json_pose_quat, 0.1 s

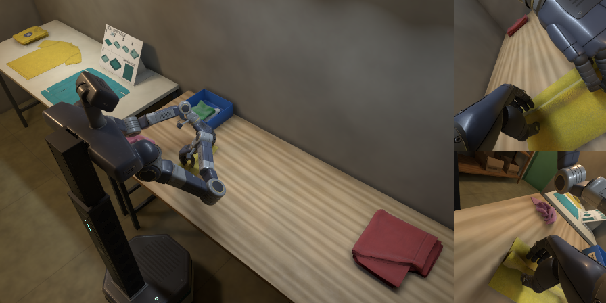R 396 -46 845, 0 -1 -100, -23 97 0, 31, tips 15 24 125, 21 70 126, 4 70 125, -12 71 122, -28 73 109. L 561 -9 841, 0 0 -100, -22 98 0, 31, tips 15 -24 125, 21 -70 125, 4 -70 125, -12 -71 122, -28 -72 109. Base. Camera -460 -1228 2305, 50 52 -69, 68 -73 -6
{"right": {"position": [0.396, -0.046, 0.845], "rotation": [0.002, 0.114, -0.993, 0.003], "gripper": 0.031, "thumb": [0.015, 0.024, 0.125], "index": [0.021, 0.070, 0.126], "middle": [0.004, 0.070, 0.125], "ring": [-0.012, 0.071, 0.122], "little": [-0.028, 0.073, 0.109]}, "left": {"position": [0.561, -0.009, 0.841], "rotation": [0.001, 0.109, -0.994, 0.000], "gripper": 0.031, "thumb": [0.015, -0.024, 0.125], "index": [0.021, -0.070, 0.125], "middle": [0.004, -0.070, 0.125], "ring": [-0.012, -0.071, 0.122], "little": [-0.028, -0.072, 0.109]}, "base": [0.000, 0.000, 0.000]}

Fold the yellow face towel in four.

{"right": {"gripper": 0.024, "thumb": [0.015, 0.030, 0.125], "index": [0.021, 0.064, 0.126], "middle": [0.004, 0.065, 0.125], "ring": [-0.012, 0.066, 0.122], "little": [-0.027, 0.068, 0.109]}, "left": {"gripper": 0.025, "thumb": [0.015, -0.030, 0.125], "index": [0.021, -0.065, 0.125], "middle": [0.004, -0.065, 0.125], "ring": [-0.013, -0.066, 0.122], "little": [-0.028, -0.067, 0.109]}}
